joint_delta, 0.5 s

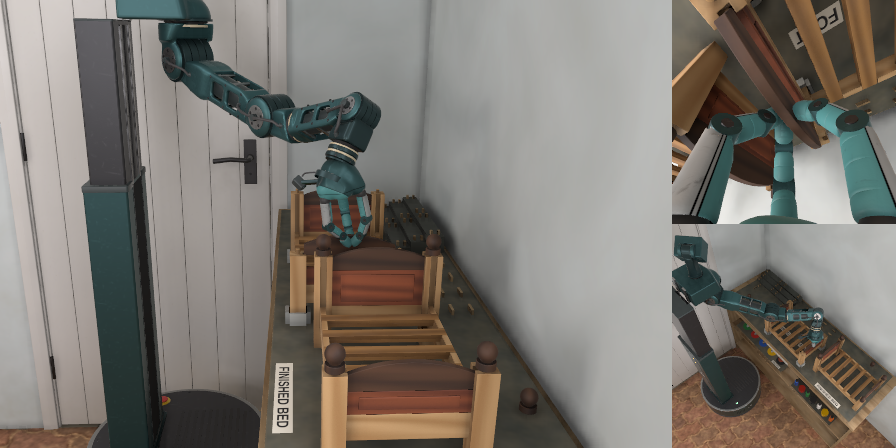R joints 51 67 38 -32 -103 -84, 436 -495 189, 20 -2 -98, 87 47 17, 5, tips 0 -7 151, 16 9 152, -6 3 152. Torso joints 715. Base. Camera 282 -1634 580, 10 95 -30, 99 -10 2

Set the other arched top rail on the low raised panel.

R507471545514500497495t500506497i488493494m511494493 B500500500
